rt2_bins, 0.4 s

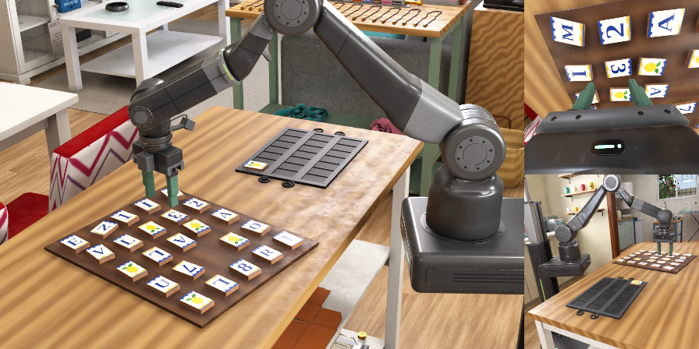R 692 -84 68, 0 0 -100, -80 60 0, 63. Camera 353 1395 834, 7 -90 -43, -100 -7 -2

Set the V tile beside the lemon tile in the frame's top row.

0 168 190 127 128 128 115 110
